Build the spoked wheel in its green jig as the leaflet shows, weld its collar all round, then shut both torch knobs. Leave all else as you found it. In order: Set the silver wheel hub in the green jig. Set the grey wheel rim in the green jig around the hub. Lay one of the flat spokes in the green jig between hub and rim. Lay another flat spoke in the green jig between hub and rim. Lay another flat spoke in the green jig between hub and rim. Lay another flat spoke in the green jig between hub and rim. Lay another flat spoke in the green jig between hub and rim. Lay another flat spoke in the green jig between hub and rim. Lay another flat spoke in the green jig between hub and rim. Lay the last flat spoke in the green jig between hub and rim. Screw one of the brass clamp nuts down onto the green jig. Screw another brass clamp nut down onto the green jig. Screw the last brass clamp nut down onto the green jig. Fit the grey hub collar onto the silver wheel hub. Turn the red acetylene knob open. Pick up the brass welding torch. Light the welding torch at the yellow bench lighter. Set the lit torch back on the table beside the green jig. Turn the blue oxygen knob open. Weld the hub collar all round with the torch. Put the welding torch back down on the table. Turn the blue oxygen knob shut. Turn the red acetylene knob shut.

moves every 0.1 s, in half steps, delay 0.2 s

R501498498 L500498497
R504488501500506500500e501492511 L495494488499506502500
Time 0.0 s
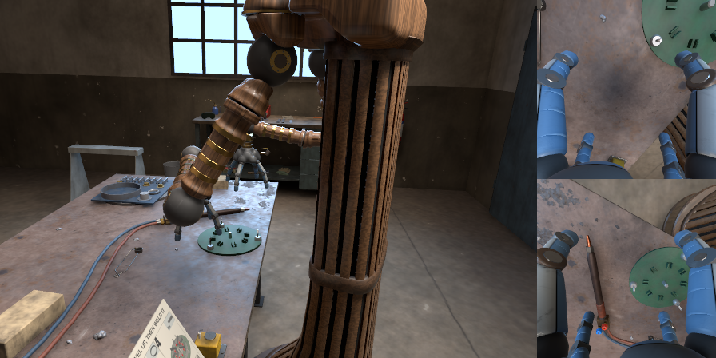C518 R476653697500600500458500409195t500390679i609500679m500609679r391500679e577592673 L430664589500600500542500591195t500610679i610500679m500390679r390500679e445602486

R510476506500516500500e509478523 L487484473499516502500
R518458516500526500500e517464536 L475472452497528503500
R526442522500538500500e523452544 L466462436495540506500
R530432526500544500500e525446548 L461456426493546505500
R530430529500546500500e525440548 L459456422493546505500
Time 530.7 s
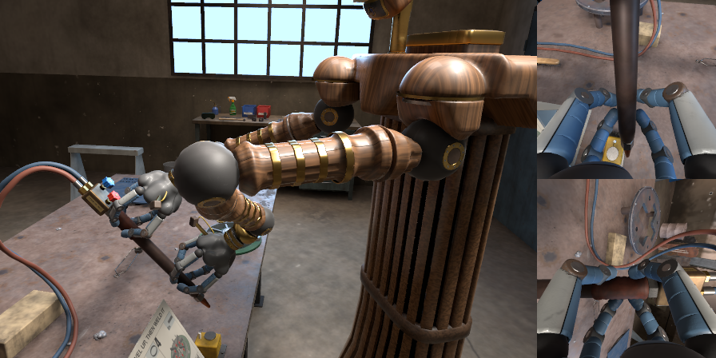C518 R406609476421561494452444568041t500465677i527490675m492525675r473507675e456590581 L440652479422562495452445568035t500530677i524494676m505475676r473505675e477550399

Lt503476486
Lt503476486
R506490500t499526486m520475484r525480485 Lt503476486
Lt503476486
R506492500500500500500 L503498500500500500500t503476486
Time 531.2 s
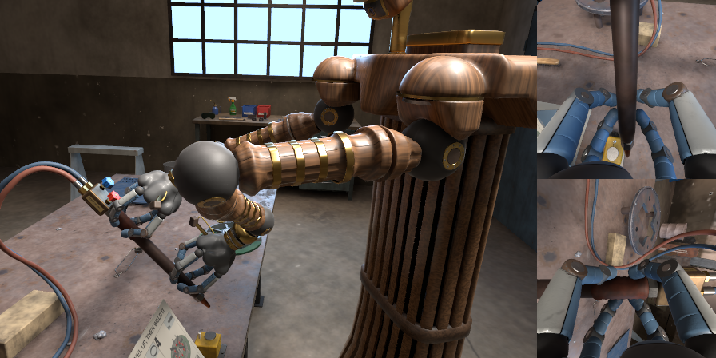C518 R406609476421562494452444568041t500465677i527490675m492525675r473507675e456590581 L440652479422562495452445568035t500530677i524494676m505475676r473505675e477550399

Lt503476486
R508498491 L505504491t503476486
R511508478 L508512478t503476486
R515516468t499526486i475520484m520475484r525479484 L512520468t503476486
R517518465e496508470 L514524465t503476486
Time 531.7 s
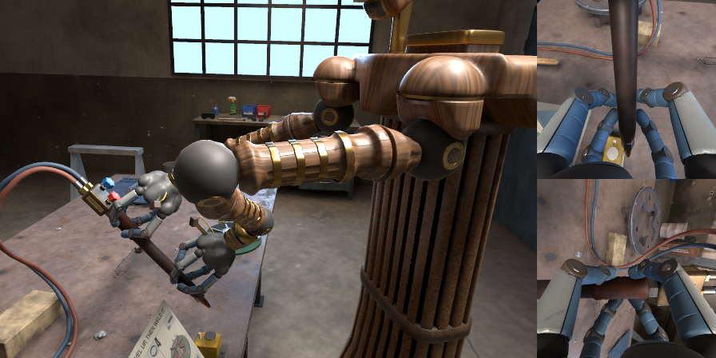C518 R406610476422562494452445568041t500465677i527490675m492525675r473507675e456591580 L441653479422562495452445568035t500530677i524494676m505475676r473505675e477550399

R519522466e498508472 L516526466t503476486
R515524471e501512474 L513528469t503476486
R513524479e502512483 L511530478t503476486
R508524491e504512495 L506528490t503476486e509534487
R506520500e506512502 L503526497t503476486e513544482
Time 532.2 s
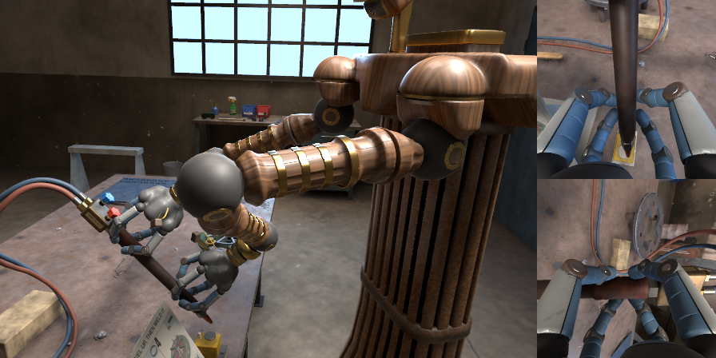C518 R409617467421562494452445568041t500465677i527490675m492525675r473507675e456594572 L443661470422562495452445568035t500530677i524494676m505475676r473505675e479554393

R504516501t499526486i475521485m521475484r525478484e505508504 L503520500t503476486e514544483
R506512500e503506503 L504516498t503476486e510532488
R506508500e503506503 L504512498t503476486
R507506501e503504503 L503512500t503476486
R506506502e503504503 L503512500t503476486
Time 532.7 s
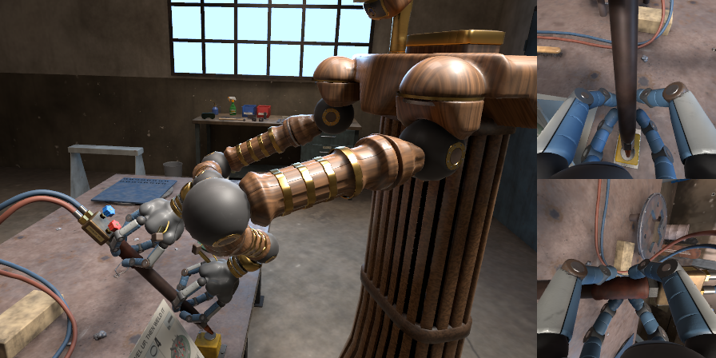C518 R409625466421562494452445568041t500465677i527490675m492525675r473507675e457598572 L444668469422562495452445568035t500530677i524494676m505475676r473505675e482564390

R504504501e502502501 L503508500t503476486
Rt499526486r524477484 Lt503476486
R507486501t499526486i474522484 L501492498t503476486
R508470499t499526486m522475484 L501478498t503476486
R508458499t499526486 L501466498t503476486
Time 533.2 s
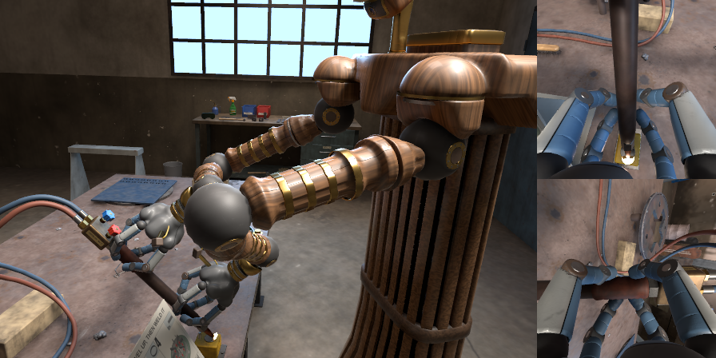C518 R409627466421562494452445568041t500465677i527490675m492526675r473507674e458598572 L444670469422562495452445568035t500530677i524494676m505475676r474505674e482565390

R506452500t499526486e487478494 L501460498t503476486
R504450501t499526486r524476484e485474495 L503454500t503476486
R504446501t499526485e487476494 L503450500t503476486
R506448500t499526485e488478492 L503454500t503476486
R506454500t499526485e490480494 L502458501t503476486
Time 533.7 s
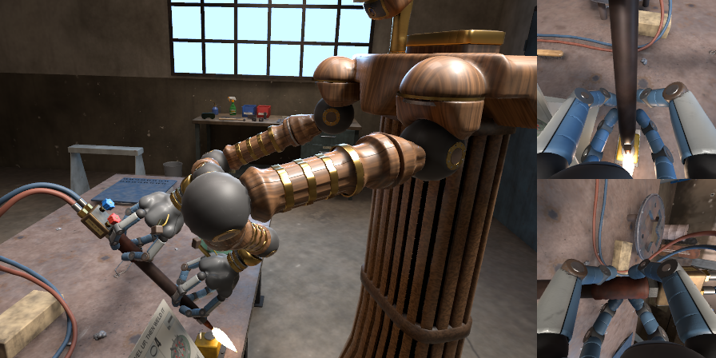C518 R409618466421562494452445568041t500465677i527490675m492526675r472507675e455595571 L444662468422562495452445568035t500530677i524494676m505475676r473505675e482559388

R504466501t499526485e493486496 L502472501t503476486
Rt499526486e496492499 L501486498t503476486
Rt499526486m523475484 L503496500t503476486
Rt499526486 Lt503476486
Rt499526485 Lt503476486
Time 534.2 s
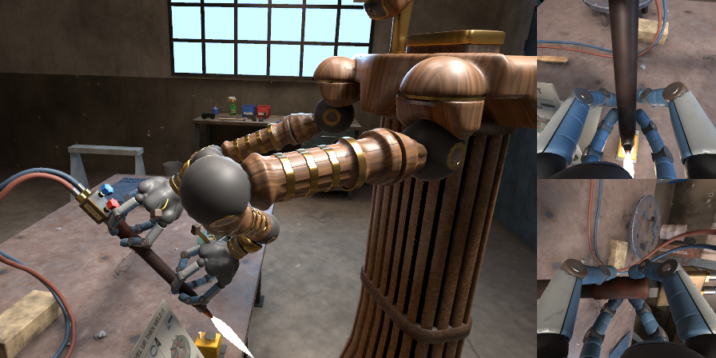C518 R409610466421562494452445568041t500465677i527490675m492526675r472506675e453591570 L444653469422562495452445568035t500530677i524494676m505475676r473505675e482553387

R506492500t499526485i474523484 Lt503476486
Rt499526485 Lt503476486
Rt499526485i475523484 Lt503476486
Rt499526485 Lt503476486
Rt499526485 Lt503476486
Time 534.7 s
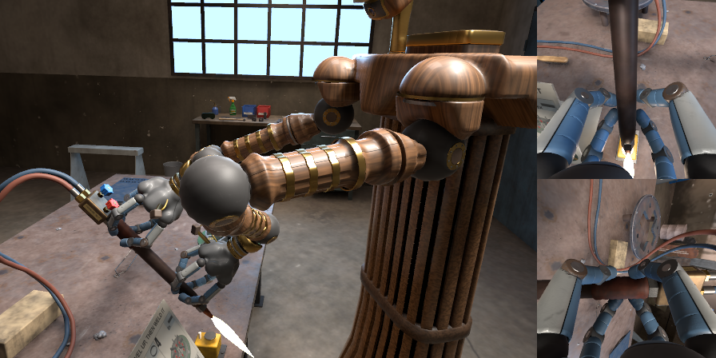C518 R409610466421562494452445568041t500465677i527490675m492526675r472506675e453591570 L444653469422562495452445568035t500530677i524494676m505475676r473505675e482553387

Rt498526486r524475484 Lt503476486 B500499500
Rt498526485 Lt503476486 B499495500
Rt498526485 Lt503476486 B498488499
Rt498526485 Lt503476486 B497481498
Rt498526485m524475483 Lt503476486 B495474497
Rt498526485 Lt503476486 B494468497
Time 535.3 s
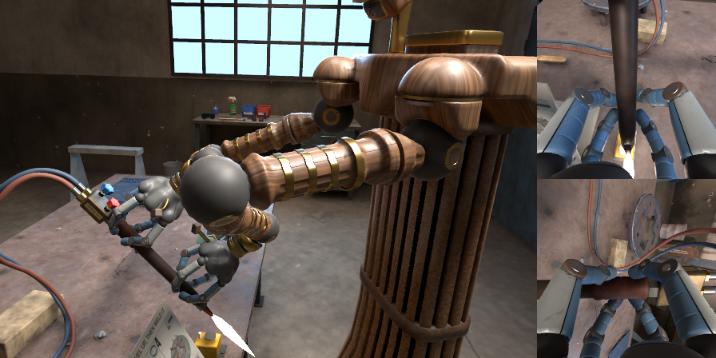C518 R409610469421561495452444568041t500465677i527490675m492525675r472506675e453591572 L443653472422562496452445568035t500530677i524494676m505475676r473505675e481553390

Rt498526485 Lt503476486 B493462497
Rt498526485i475524484 Lt503476486 B492457496
Rt498526485 Lt503476486 B492453495
Rt498526485 Lt503476486 B491448495
Rt498526485 Lt503476486 B490444495
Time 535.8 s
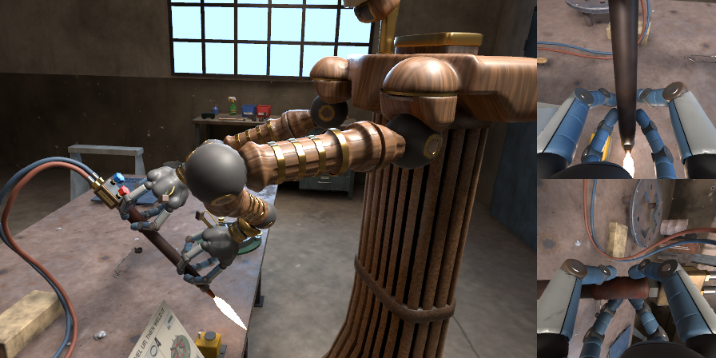C518 R407610492421561496453444569041t500465677i527490675m492526675r472506675e453591593 L442653495422562497453445569035t500530677i524494676m505475676r473505675e479553410

Rt498526485 Lt503476486 B489441495
Rt498526485 Lt503476486 B489438494
Rt498526485 Lt503476486 B488435494
Rt498526485 Lt503476486 B488434494
Rt498526485m525475483 Lt503476486 B488433494
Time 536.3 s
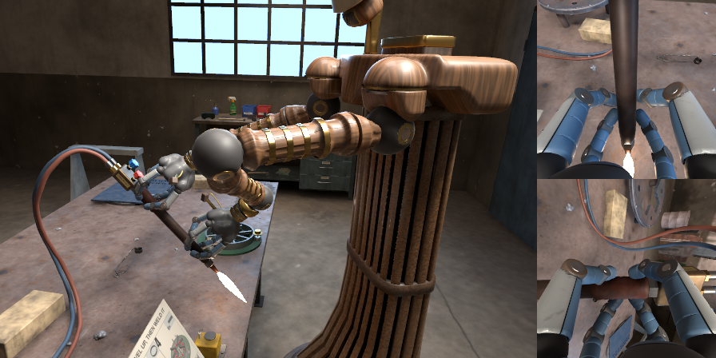C518 R405610529421561497454444569041t500465677i527490675m492526675r472506675e453591628 L440653531422562498454445570035t500530677i524494676m505475676r473505675e475553444

Rt498526485 Lt503476486 B488433493
Rt498526485 Lt503476486 B488434493
Rt498526485 Lt503476486 B488436494
Rt498526485 Lt503476486 B489437495
Rt498526485 Lt503476486 B489440494
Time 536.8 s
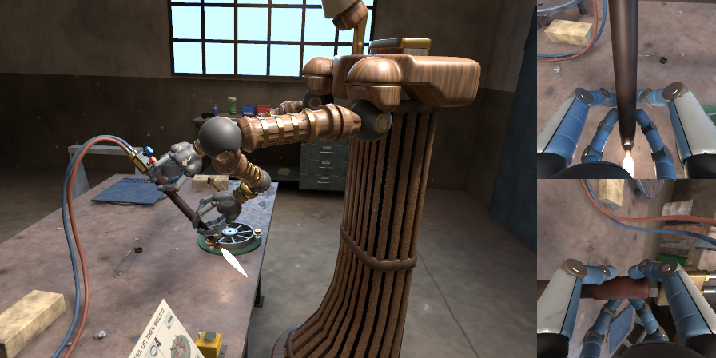C518 R404610572421561499456445571041t500465677i527490675m492526675r472506675e454591669 L439653572422562500456445571035t500530677i524494676m505475676r473505675e472553484

Rt498526485 Lt503476486 B490443494
Rt498526485 Lt503476486 B490447495
Rt498526485i475525484 Lt503476486 B491451496
Rt498526485 Lt503476486 B492456496
Rt498526485 Lt503476486 B494461496
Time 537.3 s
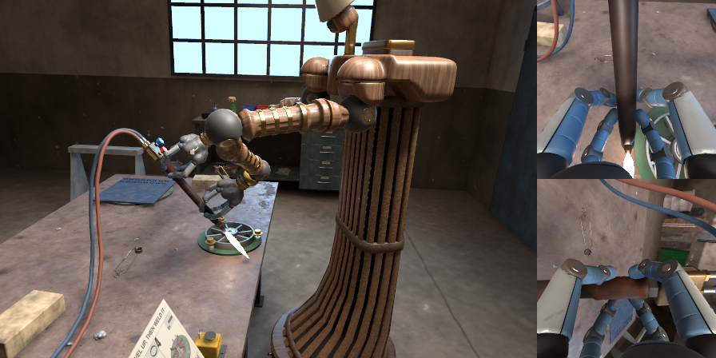C518 R404610610421562501457445572041t500465677i527490675m493526675r473506675e457591710 L439653610422562501458445572035t500530677i524494676m505475676r473505675e470553526

Rt498526485 Lt503476486 B494467497
Rt498526485 Lt503476486 B495473498
Rt498526485 Lt503476486 B496480498
Rt498527485m525475483 Lt503476486 B498486498
Rt498527485 Lt503476486 B499493499
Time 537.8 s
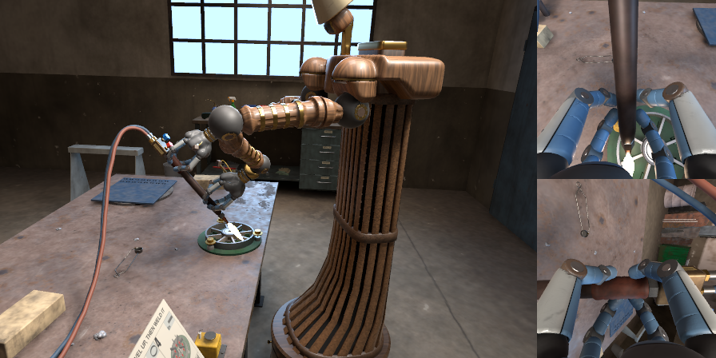C518 R404610629421562501458445572041t500465677i527490675m493526675r473506675e458591727 L439653628422562502458445572035t500530677i524494676m505475676r473505675e469553542

Rt498527485 Lt503476486
Rt498526485 Lt503476486
Rt498526485 Lt503476486
Rt498527485 Lt503476486
Rt498527485 Lt503476486
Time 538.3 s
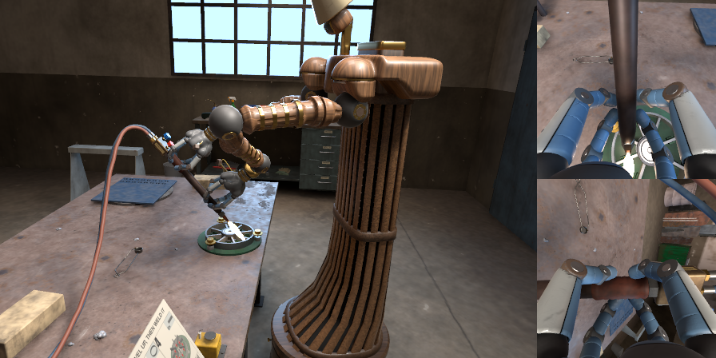C518 R404610631421562502458444572041t500465677i527490675m493526675r473506675e458591731 L439653631422562503458445572035t500530677i524494676m505475676r473505675e469553546

Rt498527485 Lt503476486
Rt498527485 Lt503476486
Rt498527485i475526484 Lt503476486
Rt498527485 Lt503476486
Rt498527485 Lt503476486
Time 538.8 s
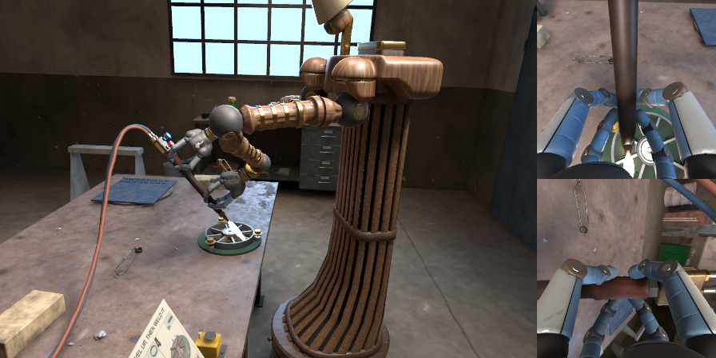C518 R404610631421562502458445572041t500465677i527490675m493526675r473506675e458591731 L439653631422562503458445572035t500530677i524494676m505475676r473505675e469553546

R506492500t498527485 L503496500500500500500t503476486
Rt498527485 Lt503476486
Rt498527485 Lt503476486
Rt498527485m525475483 Lt503476486
R503496508501498498500t498527485 L503498508500498500500t503476486
R497502524501496496500t498527485 L503502527501496496500t503476486
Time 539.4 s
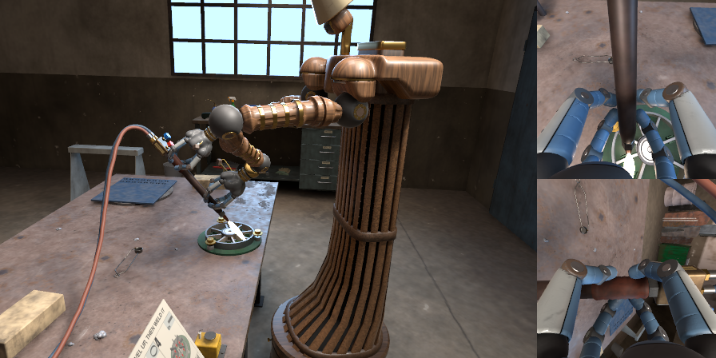C518 R404610631421562502458444572041t500465677i528490675m493526675r473507674e458591731 L439653631422563503458445572035t500530677i524494676m504475676r473506675e469552546

R493510542501496490500t498527485 L503504548502494491500t503476486
R488518556502494486500t498527485e521506561 L505506565500492487500t503476486
R486522565503492484500t498527485r524475484e526504568 L507506575502492486500t503476486
R488522566503490484500t498527485e529504567 L507506577502492486500t503476486m478530479
R489524562502490483500t498527485i475527484e530502563 L507508575502492486500t503476486
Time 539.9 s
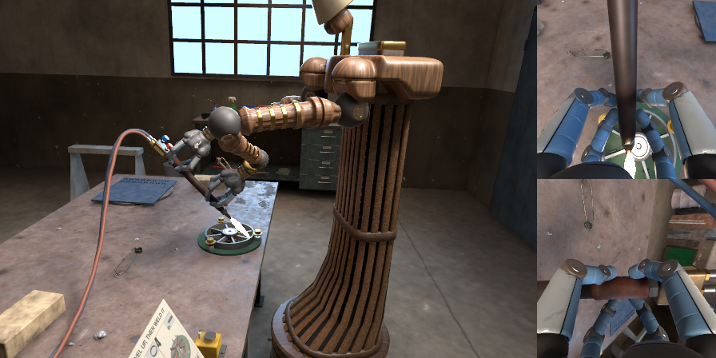C518 R402614638426567500452447570041t500465677i528490675m493526675r473507674e461592739 L439655640427568500452447570035t500530677i524494676m504475676r473506675e466556554

R492526562502492483500t498527485e531502559 L508508573503490484500t503476486
R492526562503492484500t498527485e531502553 L509508572503490484500t503476486
R493526560503492484500t498527485e531502550 L509510572502492486500t503476486
R494528561503492484500t498527485e529500546 L509510572502492486500t503476486
R496528560503492484500t498527485e527498545 L511510573505492485500t503476486
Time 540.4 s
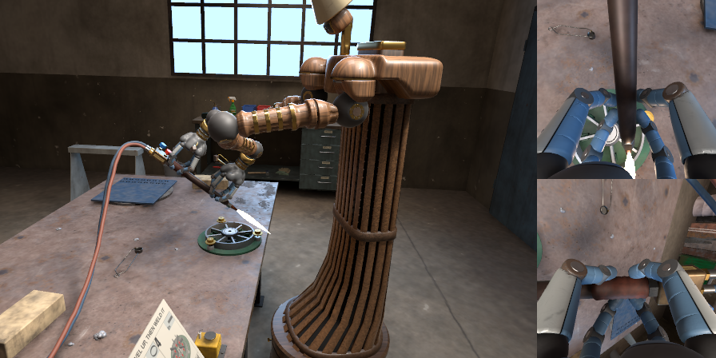C518 R398624655437577495439454564041t500465677i528490675m493526675r473506674e470594756 L441658662438579496438455564035t500530677i524494676m504475676r473506675e464562571

R499530560503492484500t498527485e528498540 L512512571505492485500t503476486
R499530560503492484500t498527485e527496536 L512512571503492484500t503476486
R500530561504490483500t498527485e525496535 L512512571502492486500t503476486
R500530561503490484500t500524488i473510484m507473483r525493485e525496532 L512512571502492486500t503476486
R503530561503492484500e523496531 L515512571503492484500t503476486
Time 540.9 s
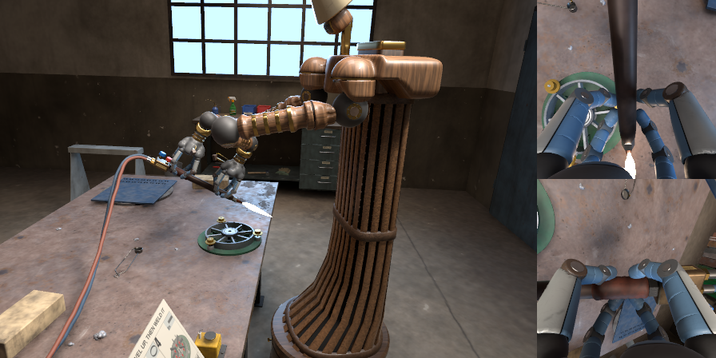C518 R397635672450586492427463558041t500465677i528490675m493526675r473507674e479594768 L444662682452587493427464558035t500530677i524494676m504475676r473506675e464568589

R506532561503492484500e522496527 L515512571505492485500t503476486
R506538558504492483500e519498521 L515518568505492485500t503476486
R504550556506492481500e512498513 L512526566504492483500t503476486
R501568548506492478500e504504501 L509538560506492481500t503476486
R499584538507492477500e493510486 L508552549507492480500t503476486
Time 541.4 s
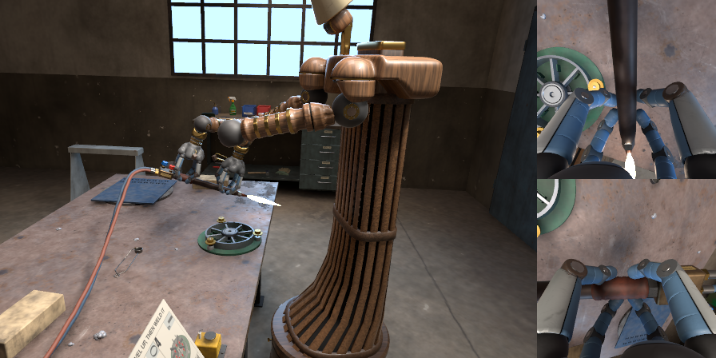C518 R398648688465593491418474551041t500465677i527489675m491525675r473508674e486595775 L448667703466594492418475551035t500530677i524494676m504475676r473506675e468574607

R496596529508492478500e483512474 L504564538507494480500t503476486
R496604520508492478500e476516463 L502568528508494478500t503476486
R500606516510494479500e473520455 L503570524510494479500t503476486
R503602515510494479500e474520451 L504568522510494482500t503476486
R505588512509494484500e477518453 L506562518507496485500t503476486
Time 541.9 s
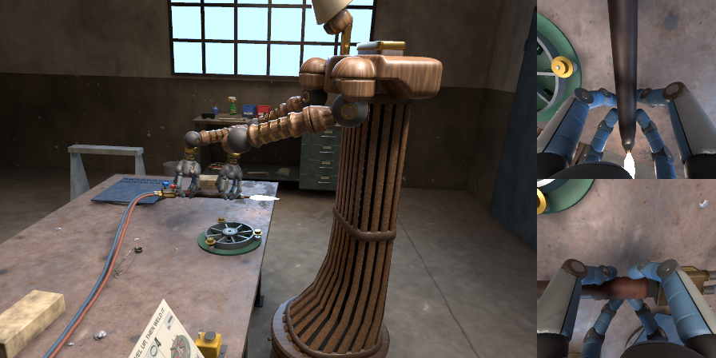C518 R397678698488599495410492543040t500465677i526490674m491525675r473508674e484600769 L449684718490599496410493543035t500530677i524494676m505475676r473506675e477587622

R505566507505496491500e485518463 L505554510505496491500t503476486
R503544503503498497500e490516472 L504544501t503476486
R503528500501498498500e491510479 L504532498503498500500t503476486
R503518497e492506482 L503524497t503476486
R501514498503498500500e490504484 L504520495t503476486
